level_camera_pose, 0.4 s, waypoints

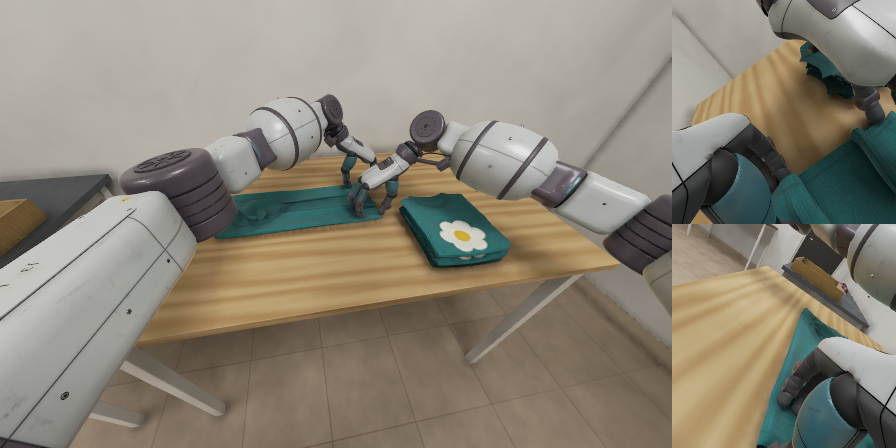R 106 420 529, -8 100 -1, -98 -8 -18, 44, tips 21 26 153, 30 90 155, 5 90 155. L 78 423 679, -3 100 0, -98 -3 -17, 44, tips 21 -26 153, 30 -90 155, 6 -91 154. Base. Head -10 42. Camera 1246, 0 67 74, 100 0 0
R526605382492600499402492482044t500500500i500500500m500500500 L519606420497600500402497483044t500500500i500500500m500500500 B500500500 E500500

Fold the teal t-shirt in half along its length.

R526606382492600499402492482043 Li500501500m500501500
